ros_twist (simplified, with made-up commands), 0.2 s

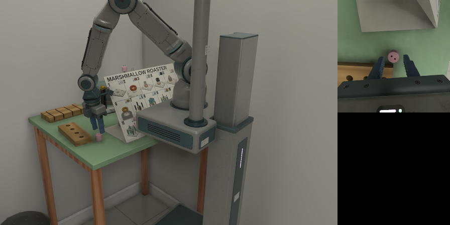R 346 270 55, -1 -14 -99, -100 8 0, 44. Base. Camera -640 1029 617, 57 -73 -37, -78 -62 2

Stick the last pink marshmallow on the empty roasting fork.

twist: {linear: {x: 0.009, y: 0.004, z: -0.085}, angular: {x: 0.00, y: 0.00, z: 0.00}}
gripper: {position: 0.044}
cmd_vel: {linear: {x: 0.000, y: 0.000}, angular: {z: 0.00}}
